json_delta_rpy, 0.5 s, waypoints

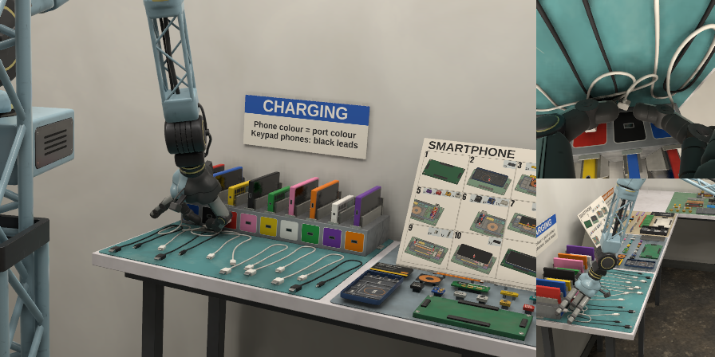R 800 -206 18, 51 -8 -86, 36 92 13, 16, tips 0 -20 158, 30 125 157, 0 19 160, -30 122 160. Camera -938 -542 495, 97 10 -20, 12 -99 5

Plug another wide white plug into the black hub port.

{"arm": {"position": {"x": 3.7, "y": -0.5, "z": -5.4}, "rotation": {"roll": 0.5, "pitch": 0.0, "yaw": 0.0}, "thumb": {"thumb_x": 0.0, "thumb_y": -0.5, "thumb_z": 0.9}, "index": {"index_x": 0.0, "index_y": 0.4, "index_z": -0.1}, "middle": {"middle_x": 0.0, "middle_y": -0.1, "middle_z": 0.1}, "ring": {"ring_x": 0.0, "ring_y": 4.2, "ring_z": -4.2}}}
